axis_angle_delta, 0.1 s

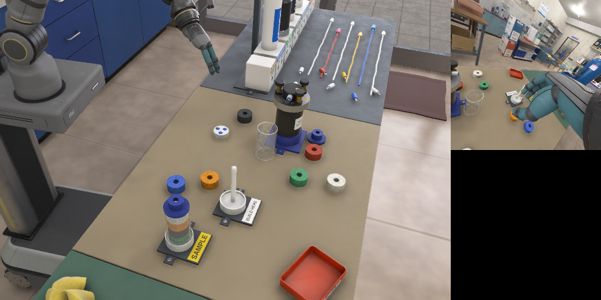R 600 -3 281, 34 0 -94, 47 -87 17, 32, tips 13 17 104, 18 62 105, 3 62 105. Base. Camera 840 -921 830, -16 73 -66, 97 23 1

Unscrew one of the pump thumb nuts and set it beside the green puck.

position: 0.0 0.0 0.0; rotation: -0.62 0.74 -0.25 0.1; gripper: 3.2; thumb: 0.0 0.0 0.0; index: 0.0 0.0 0.0; middle: 0.0 0.0 -0.1
base: 3.7 3.5 -1.5
